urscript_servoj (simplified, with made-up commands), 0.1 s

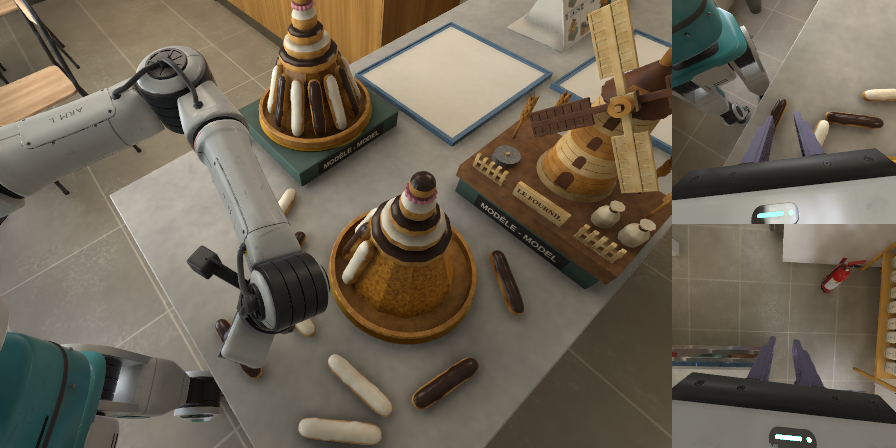R joints 140 43 -122 81 -72 101 88, 503 -364 314, 13 -22 -97, -87 -50 0, 32. L joints 95 31 -99 98 -66 103 -130, 346 162 76, -45 17 -88, 32 95 2, 37. Torso joints 373. Base. Camera 514 -5 608, -1 54 -84, 100 -5 -5
right: servoj([2.4484, 0.7530, -2.1301, 1.4061, -1.2576, 1.7657, 1.5292])
right: rq_move(192)
left: servoj([1.6523, 0.5401, -1.7218, 1.7114, -1.1522, 1.8037, -2.2776])
left: rq_move(180)
set_torso([0.373])
set_base([0.000, 0.000, 0.0000])

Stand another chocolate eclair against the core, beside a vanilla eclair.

right: servoj([2.4467, 0.7551, -2.1307, 1.4106, -1.2585, 1.7618, 1.5319])
left: servoj([1.6943, 0.4080, -1.8134, 1.7129, -1.1453, 1.8116, -2.4718])
set_torso([0.376])
set_base([0.000, 0.000, -0.0001])
